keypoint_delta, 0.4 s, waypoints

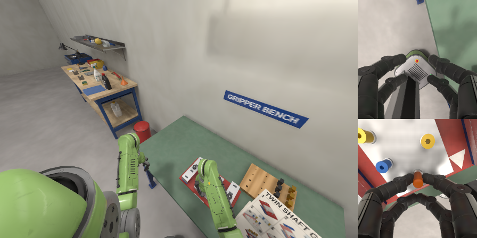R 136 778 273, 1 100 0, 34 -1 -94, 9, tips 19 -11 146, 18 14 146, -18 4 146, -18 -7 146. L -233 695 360, 0 100 0, 90 0 44, 33, tips 18 24 147, 18 -25 147, -18 -25 147, -18 25 146. Base. Camera 903, 0 64 77, 100 0 0

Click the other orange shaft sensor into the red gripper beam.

R500506500502499491497499508t500512495i500481491m500481489r500518491 L500500500496500498504500502t500501500i500500500m500501500r500500500 B500500500
